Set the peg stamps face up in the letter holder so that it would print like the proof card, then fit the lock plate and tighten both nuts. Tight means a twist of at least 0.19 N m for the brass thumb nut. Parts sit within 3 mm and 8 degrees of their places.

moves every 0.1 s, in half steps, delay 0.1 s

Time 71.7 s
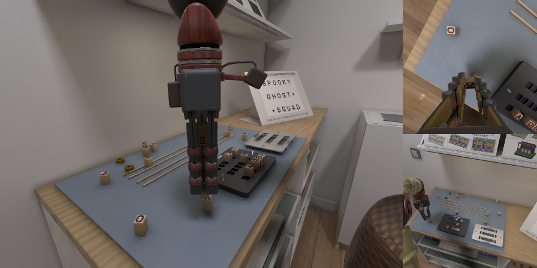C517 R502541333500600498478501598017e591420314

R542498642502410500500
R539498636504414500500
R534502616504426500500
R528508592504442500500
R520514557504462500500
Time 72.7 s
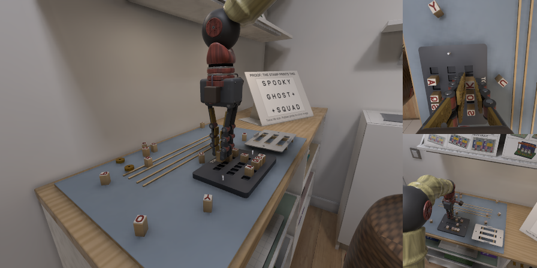C517 R510545364500600500421500561017e591421323

R502498500
R502504498
R502508496
R504510496
R504508498
R502508500
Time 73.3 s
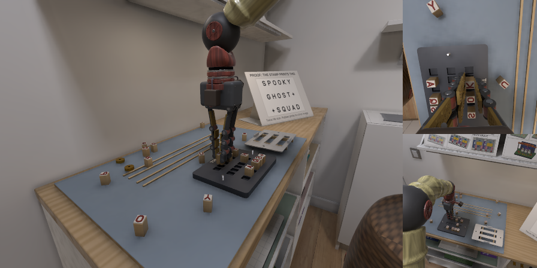C517 R511547364500600500421500561017e590421324

R502508500
R502510500
R504510500
R502506500
hold
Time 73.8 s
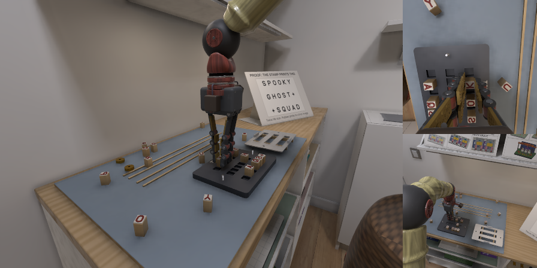C517 R510550364500600500421500561017e589422325

R502496500
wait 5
R502496498500500500510
hold
hold
hold
R504498500
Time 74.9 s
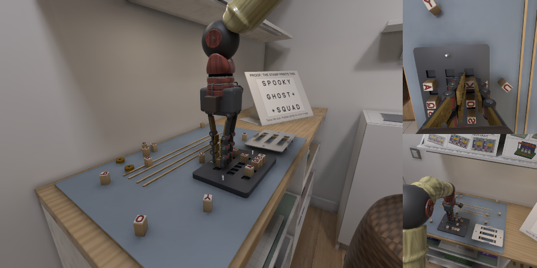C517 R510550364500600500421500561021e589422325

hold
hold
hold
R502490498
R500482496500502500500
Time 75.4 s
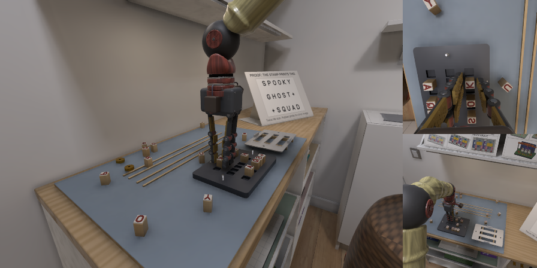C517 R510549364500600500421500562027e589422324

R491470485502508500500
R478464467502518500500
R456468441500534500500
R438480418500548500500
R425492399500560502500
